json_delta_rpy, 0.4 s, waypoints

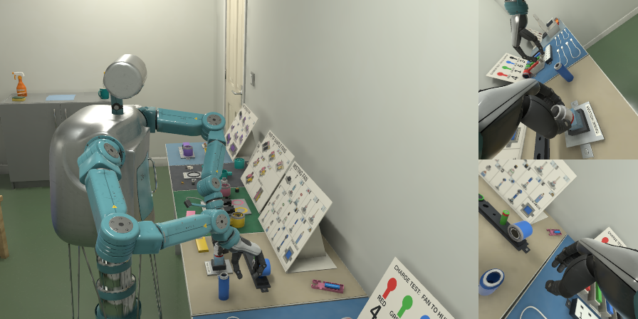R 482 -301 133, 0 0 -100, 97 26 0, 28, tips 16 25 124, 24 68 125, 6 68 125. L 389 -69 81, 0 0 -100, -49 87 0, 25, tips 17 -27 124, 23 -67 125, 5 -66 125. Base. Camera 440 -1494 920, 1 94 -34, 100 0 2

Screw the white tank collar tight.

{"right": {"position": {"x": 0.4, "y": -0.2, "z": 0.0}, "grip": 0.30, "thumb": {"thumb_x": 0.0, "thumb_y": -0.6, "thumb_z": 0.0}, "index": {"index_x": 0.0, "index_y": 0.3, "index_z": -0.1}, "middle": {"middle_x": 0.0, "middle_y": -0.1, "middle_z": 0.0}}, "left": {"position": {"x": 1.6, "y": -1.2, "z": 0.8}, "rotation": {"roll": -0.4, "pitch": -0.1, "yaw": -29.2}, "grip": 0.11, "thumb": {"thumb_x": -0.1, "thumb_y": -26.7, "thumb_z": -8.9}, "index": {"index_x": -1.1, "index_y": 14.1, "index_z": -3.9}, "middle": {"middle_x": 1.6, "middle_y": 12.6, "middle_z": -4.8}}}
